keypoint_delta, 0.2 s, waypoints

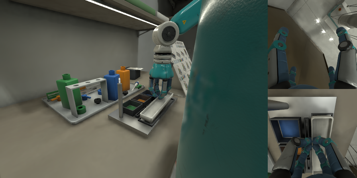R 99 173 387, 0 100 1, 15 1 -99, 3, tips 0 -9 122, 8 0 122, 0 8 123, -8 0 123. L -444 -59 -293, 0 100 0, 51 0 86, 126, tips 0 73 123, 73 0 123, 0 -73 123, -73 0 123. Base. Head -60 20. Camera 218, 0 35 94, 100 0 0

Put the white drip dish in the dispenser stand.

R500501502502501489501500498t500509495i485500490m500485490r516500490 L500500500 B500500500
